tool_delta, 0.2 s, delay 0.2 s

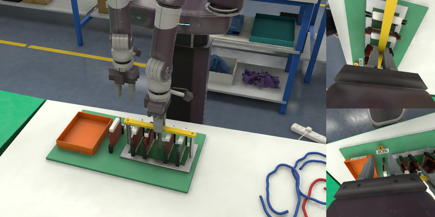R -132 782 1062, 0 100 1, 96 1 -30, 40. L -9 792 906, 0 100 1, -30 1 -95, 18. Base. Camera 1678, 0 62 78, 100 0 0

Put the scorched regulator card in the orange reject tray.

R500500500500500500500 L513496457500500500482 B500500500
